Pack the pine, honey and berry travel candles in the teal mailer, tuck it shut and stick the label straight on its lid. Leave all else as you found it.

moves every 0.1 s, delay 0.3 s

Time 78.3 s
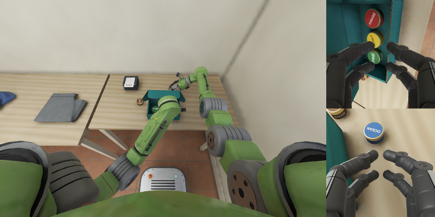C557 R523661405431571514528508596006t519490647i518511647m482511647r482490647e559603320 L510645342502588547498547412016t519515646i518483647m482483647r482516647e467626259 E500556

R524484466502490503500 L444493504488502482500t500495498i500507497m500507497r500493497
R522486465503490504500e507504491 L445495506488502482500t500499500i500502500m500502500r500498500e487487513
R520488465503490505500 L448497513489502482500t500497499i500505498m500505498r500495498
R518488467504491505500 L450499520491503482500t500494497i500510496m500510496r500490496
R513492474503493504500e505504490 L453503526492503482500t500501501i500499501m500499501r500501501e477487541
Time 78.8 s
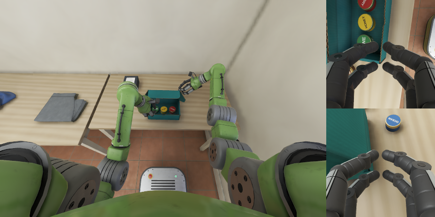C557 R539649390428569506513504599004t519490647i518510647m482510647r482490647e568607311 L485641342531591527505526404003t519509646i518490645m482490645r482510645e458620257 E500556

R508493482502494502500 L454504530493503482500t500499500i500501500m500501500r500499500
L456505533493504482500
R500499496 L460505533494504482500t500502501i500497501m500498501r500502501
L473504531495503485500
L489504528497502489500
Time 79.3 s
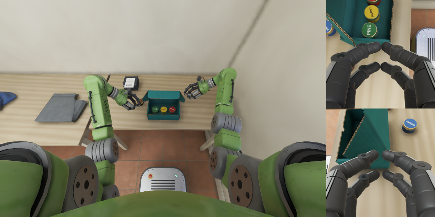C557 R546645378424565501501499600004t519490647i518510647m482510647r482490647e572610303 L460642354560579510505509401000t519508646i518493645m482492645r482507645e447614274 E500556

R500499498500500501500 L509503526498502494500i500499501
L523503525499503498500
R501499498 L531503524499503500500
L531504522499502500500
L524503517500501500500
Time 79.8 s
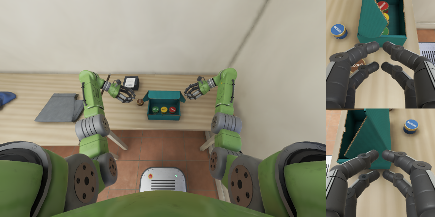C557 R547645377424564501500500600004t519490647i518510647m482510647r482490647e573610302 L454644369576565501500501400004t519510647i518490646m482490646r482509646e435605295 E500556

L516502511500501500500
L508501504r500501500
L504500500
hold
hold
